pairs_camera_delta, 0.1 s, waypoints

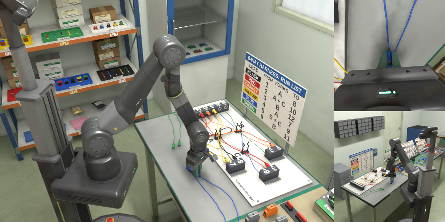R 136 279 1423, 3 83 56, -65 45 -62, 13. Base. Camera 1054, -4 -82 -56

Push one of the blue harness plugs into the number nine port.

position x=-3 y=-28 z=-11 rotation rx=+0.0 ry=-0.5 rz=-0.3 grip=-13 | base forward=+0 left=+0 turn_left=+0.0
